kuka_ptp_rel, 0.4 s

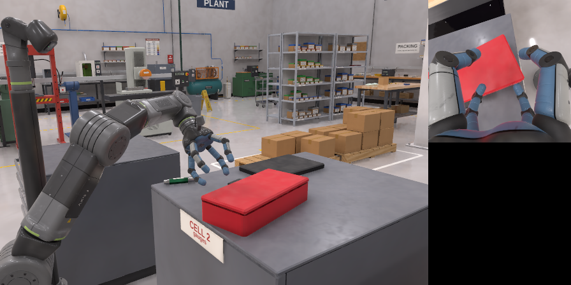R joints -32 30 54 72 112 -112 87, 368 367 144, 59 -47 -66, -74 3 -67, 92, tips 0 -54 147, 54 0 146, 0 54 146, -54 0 146. Camera 566 -575 448, -20 95 -23, 98 21 -2

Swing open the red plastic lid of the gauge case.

PTP_REL {A1 -19.07, A2 6.82, A3 -17.46, A4 -10.17, A5 -4.33, A6 5.08, A7 -14.13}
GRIP(92.0)
